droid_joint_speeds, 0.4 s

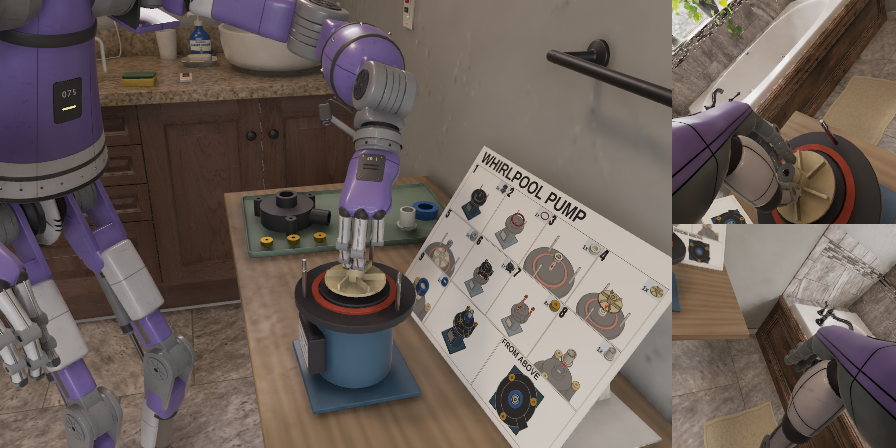R joints 16 28 25 130 36 -94 1, 391 -344 222, 0 0 -100, 100 0 0, 96, tips 15 -12 123, 21 106 124, 4 106 125, -13 107 122. L joints 93 27 -82 71 94 -52 -33, 577 27 199, 0 1 -100, -35 94 1, 19, tips 15 -30 124, 25 -64 125, 6 -64 125, -10 -43 56. Torso joints 469. Base. Camera 921 -576 596, -47 76 -45, 85 53 1

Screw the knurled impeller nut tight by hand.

[0.01, 0.01, 0.01, 0.01, 0.01, -0.01, 0.01, 0.00, 0.000, 0.000, 0.000, 0.000, 0.000, 0.000, 0.000, 0.000, 0.000, 0.000, 0.000, 0.000, 0.00, 0.09, -0.12, 0.65, -1.62, -0.17, 2.73, 0.75, 0.000, 0.008, 0.000, -0.002, -0.005, 0.001, 0.000, -0.004, 0.001, 0.000, 0.000, 0.000, -0.004, 0.000, 0.000, 0.000]
